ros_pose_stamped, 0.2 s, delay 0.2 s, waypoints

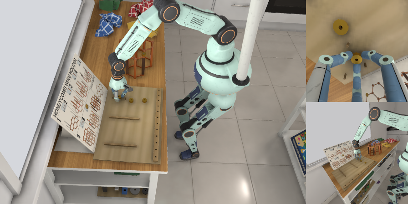R 535 116 27, 0 0 -100, 98 21 0, 24, tips 0 -20 147, 17 10 147, -18 10 147. Base. Camera 570 1184 1189, -14 -65 -75, -99 15 6
pose: {position: {x: 0.5353, y: 0.1164, z: 0.0268}, orientation: {x: -0.627, y: -0.779, z: 0.002, w: 0.001}}
gripper: {position: 0.0241}
thumb: {thumb_x: 0.0000, thumb_y: -0.0200, thumb_z: 0.1465}
index: {index_x: 0.0171, index_y: 0.0101, index_z: 0.1470}
middle: {middle_x: -0.0177, middle_y: 0.0100, middle_z: 0.1468}
base: {forward: 0.0000, left: 0.0000, turn_left: 0.000}

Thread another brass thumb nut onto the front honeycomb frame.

pose: {position: {x: 0.5352, y: 0.1165, z: 0.0252}, orientation: {x: -0.627, y: -0.779, z: 0.001, w: 0.000}}
gripper: {position: 0.0063}
thumb: {thumb_x: 0.0000, thumb_y: -0.0150, thumb_z: 0.1445}
index: {index_x: 0.0102, index_y: 0.0060, index_z: 0.1433}
middle: {middle_x: -0.0101, middle_y: 0.0056, middle_z: 0.1433}
base: {forward: 0.0002, left: 0.0002, turn_left: 0.000}
